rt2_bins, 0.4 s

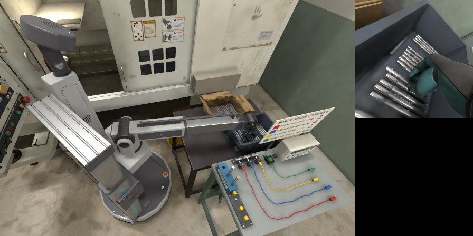R 663 -566 2, -19 14 -97, 79 -57 -23, 13, tips 15 32 122, 23 60 122, 6 60 121, -8 32 78, -18 32 70. Base. Camera -235 -574 1020, 53 38 -76, 62 -79 3

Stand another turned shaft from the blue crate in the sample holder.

0 131 125 126 116 114 128 184 128 128 128 128 130 129 128 130 129 128 128 128 128 128 128 128 128 128
